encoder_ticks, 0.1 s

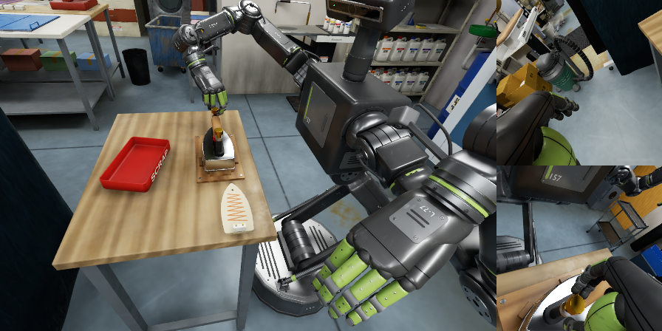R joints 128 41 -124 94 -25 79 91, 397 -153 1011, -1 0 -100, -58 81 0, 32, tips 15 23 124, 23 70 125, 7 71 125, -10 40 66, -22 39 60. L joints -25 77 84 120 87 -115 27, 270 479 1099, 1 0 -100, -97 -26 -1, 96, tips 15 12 123, 21 -106 124, 4 -106 125, -13 -107 122, -28 -104 102. Torso joints 336. Base. Camera 462 596 1406, -20 -73 -65, -98 20 6
3506,2513,633,3122,1763,2949,3082,32,15,23,124,23,70,125,7,71,125,-10,40,66,-22,39,60,1766,2925,3008,3413,3034,740,2352,96,15,12,123,21,-106,124,4,-106,125,-13,-107,122,-28,-104,102,336,0,0,2048

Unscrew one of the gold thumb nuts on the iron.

3551,2609,626,3237,1686,2774,3371,32,14,23,124,24,70,125,7,70,125,-10,41,65,-21,39,59,1765,2923,3008,3414,3033,740,2351,96,15,12,123,21,-106,124,4,-106,125,-13,-107,122,-28,-104,102,337,0,0,2048
